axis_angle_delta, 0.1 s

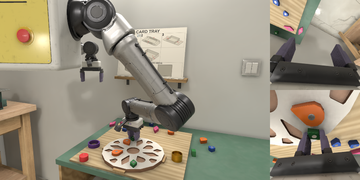R 318 -327 890, 15 -9 -98, 49 87 0, 25. L 442 -76 1166, 0 0 -100, 0 100 0, 94. Base. Camera -552 -378 1290, 98 6 -18, 6 -100 1

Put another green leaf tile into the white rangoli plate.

right position: 0.0 0.0 0.0; gripper: 3.7
left position: 0.0 0.0 0.0
